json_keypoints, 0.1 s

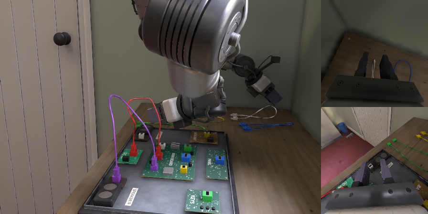R 52 93 103, -3 92 -40, 100 4 0, 30. L 557 30 74, 56 -48 -68, -65 -76 0, 31. Base. Camera -476 -478 344, 66 70 -27, 73 -68 1
{"right": {"points": [56.4, -17.0, 150.7, 27.3, 92.1, 103.1, 77.1, 94.0, 103.3]}, "left": {"points": [490.7, 86.7, 155.5, 540.8, 10.1, 73.7, 574.0, 49.1, 73.7]}, "base": [0.0, 0.0, 0.000]}

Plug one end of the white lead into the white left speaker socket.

{"right": {"points": [56.6, -17.1, 150.7, 27.4, 92.0, 103.0, 77.3, 94.0, 103.2]}, "left": {"points": [491.4, 87.3, 139.6, 544.8, 14.7, 57.7, 571.4, 45.9, 57.7]}}
